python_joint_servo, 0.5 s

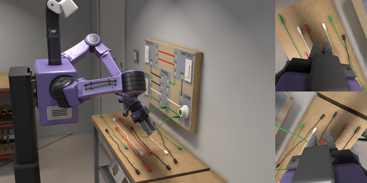R joints 109 37 58 125 28 104 -74, 476 -177 964, 48 -36 -80, -71 -70 -12, 34. L joints 124 28 37 115 54 85 -65, 497 239 942, 31 47 -83, 84 -53 1, 21. Torso joints 787. Camera -63 -1507 1563, 32 91 -27, 94 -33 2
right.servo_j([1.910, 0.649, 1.018, 2.173, 0.488, 1.813, -1.297])
right.gripper.move(0.034)
left.servo_j([2.160, 0.481, 0.653, 2.006, 0.941, 1.478, -1.133])
left.gripper.move(0.021)
torso.move(0.787)

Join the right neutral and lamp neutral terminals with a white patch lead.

right.servo_j([1.670, 0.440, 1.046, 2.016, 0.429, 2.003, -0.932])
left.servo_j([2.063, 0.637, 0.521, 1.974, 0.939, 1.547, -0.858])
torso.move(0.790)
